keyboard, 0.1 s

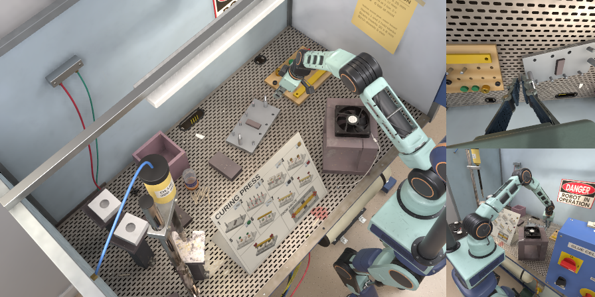R 67 1642 1215, -34 92 20, -48 1 -88, 9. Base. Camera 1746, -8 86 51, 100 9 0

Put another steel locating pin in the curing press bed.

> a11 s22 q3 x8
